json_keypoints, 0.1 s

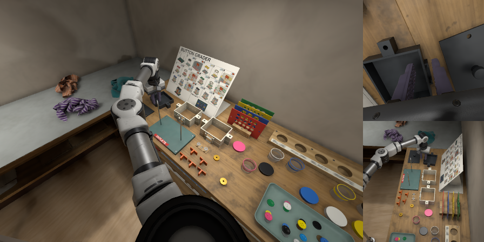R 882 275 59, 0 2 -100, -74 67 1, 28. Base. Head 10 47. Camera 248 13 594, 67 11 -73, 17 -99 0
{"arm": {"points": [882.2, 273.1, 178.8, 899.3, 259.0, 58.5, 863.9, 291.1, 59.2]}, "base": [0.0, 0.0, 0.000], "head": [0.169, 0.822]}

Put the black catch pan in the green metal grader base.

{"arm": {"points": [881.7, 271.1, 161.8, 899.0, 256.1, 41.6, 863.3, 287.9, 42.0]}, "head": [0.172, 0.821]}
